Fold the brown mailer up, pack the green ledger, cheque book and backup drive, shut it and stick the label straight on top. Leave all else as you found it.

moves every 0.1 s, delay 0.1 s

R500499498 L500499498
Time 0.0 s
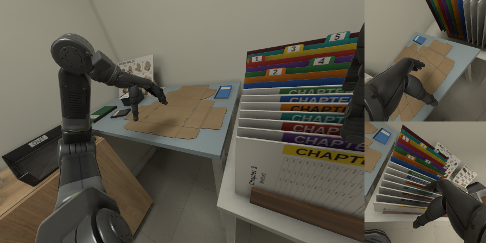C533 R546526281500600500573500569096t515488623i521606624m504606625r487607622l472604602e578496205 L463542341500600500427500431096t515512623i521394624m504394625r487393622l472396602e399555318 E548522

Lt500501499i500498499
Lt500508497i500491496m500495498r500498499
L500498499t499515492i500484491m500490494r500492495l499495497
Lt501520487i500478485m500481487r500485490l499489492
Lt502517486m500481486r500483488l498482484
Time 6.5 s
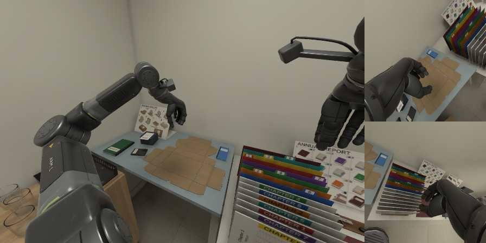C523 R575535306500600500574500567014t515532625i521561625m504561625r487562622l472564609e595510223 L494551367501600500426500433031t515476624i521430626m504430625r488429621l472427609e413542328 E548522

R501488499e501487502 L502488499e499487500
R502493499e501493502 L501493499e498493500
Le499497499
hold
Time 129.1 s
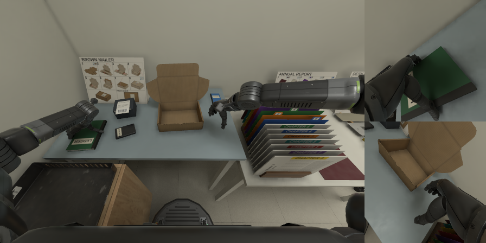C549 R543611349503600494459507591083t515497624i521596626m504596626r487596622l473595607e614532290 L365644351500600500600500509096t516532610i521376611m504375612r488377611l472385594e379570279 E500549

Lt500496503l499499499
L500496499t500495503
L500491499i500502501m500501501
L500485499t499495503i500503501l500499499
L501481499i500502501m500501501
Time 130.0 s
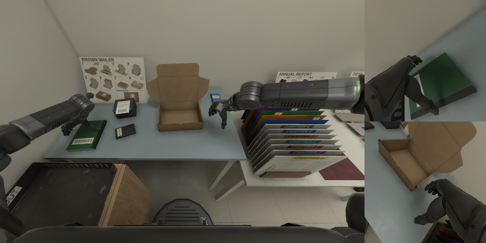C549 R543611349503600494459507591083t515497624i521596626m504596626r487596622l473595607e614532290 L365636351500600500600500509096t515526615i521379614m504377614r488379612l472386595e377567277 E500549

Li500503503m500504504r500502502
Lt500494502i500502501m500501500
Lt500502499m500501500
Lt500499500i500502501m500502500
L508498500500499500500t500503499i500499500m500500501l500497497
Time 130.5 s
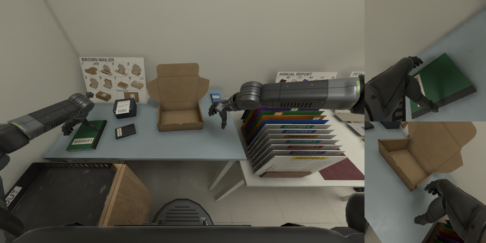C549 R543611349503600494459507591083t515497624i521596626m504596626r487596622l473595607e614532290 L365635351500600500600500509096t515522617i521383616m504381617r488381615l472387596e377566277 E500549

L531498502500495500500
L553497504500491500500t500502499i500498499m500499500r500499499
L562497506500489500500l499497497
L564496506500489500500t500502499i500499499m500499499r500498498e527507530
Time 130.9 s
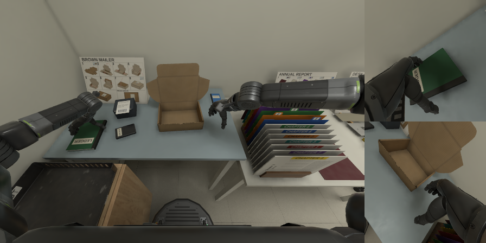C549 R543611349503600494459507591083t515497624i521596626m504596626r487596622l473595607e614532290 L373635352500600500599500514096t515524616i521382617m504381618r488381615l473387596e381568282 E500549

L563497505500489500500e529506529
L561496505500489500500t500502499i500498499m500498499r500498499e532507528
L561497505499489499500e536507528
L555497504499491499500i500499499m500499499e534500526
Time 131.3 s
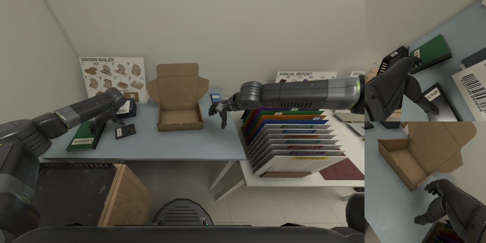C549 R543611349503600494459507591083t515497624i521596626m504596626r487596622l473595607e614532290 L402633354499600501595500532096t515526615i521380616m504380617r488379613l473387596e392571293 E500549

L533498502500495500500l499496497e521497516
hold
Ll499496497
hold
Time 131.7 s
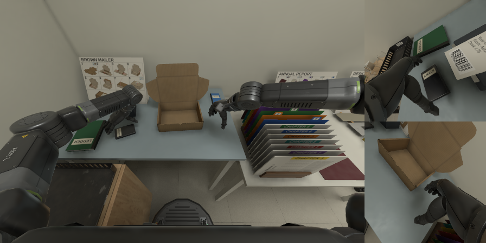C549 R542611349503600494459507591083t515497624i521596626m504596626r487596622l473595607e613532289 L417633356499600500592501540096t515527615i521380615m504379616r488378613l472385594e401571300 E500549

hold
Ll500499499
hold
L499499499
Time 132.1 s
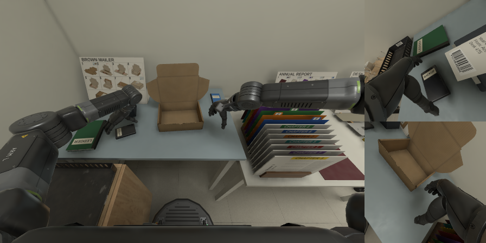C549 R543611349503600494459507591083t515497624i521596626m504596626r487596622l473595607e614532290 L417633356500600500592500540096t515527615i521380615m504379616r488378613l471383592e401571300 E500549

hold
hold
hold
L500511500
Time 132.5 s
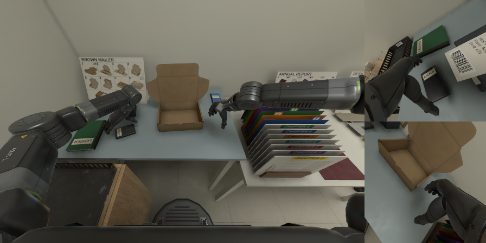C549 R543611349503600494459507591083t515497624i521596626m504596626r487596622l473595607e614532290 L416633356500600500592500540096t515527615i521380615m504379616r488378613l472382592e401571300 E500549

L499523502i500499500r500501500
L499525501i500501501
L499519500i500501501
L500509499
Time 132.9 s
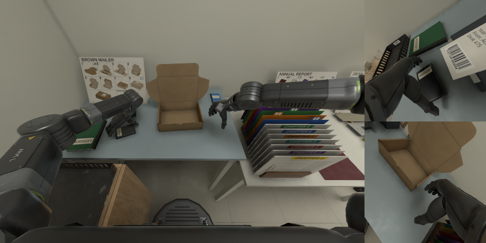C549 R543611349503600494459507591083t515497624i521596626m504596626r487596622l473595607e613532290 L416641357500600500592500540096t515527614i521379615m504379616r488379613l472382592e403574300 E500549

hold
L500499499
Lt500497502i500503502m500502502r500502502l500502502
Li500501501m501500500r500503503l500504503
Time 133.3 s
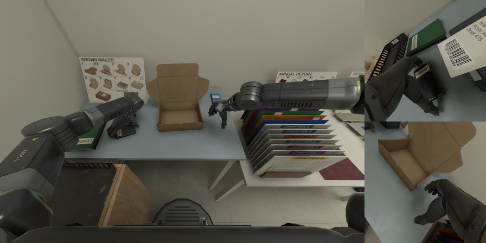C549 R543611349503600494459507591083t515497624i521596626m504596626r487596622l473595607e614532290 L416643357500600500592500540096t515527614i521380616m504379616r488379613l472382592e403576300 E500549

Lt500494503i500503502m500501501l500503503
Lt500498501m500503502
L500499499500499500500t500498500i500503501m500502501
Lt500502499i500501500m500502501
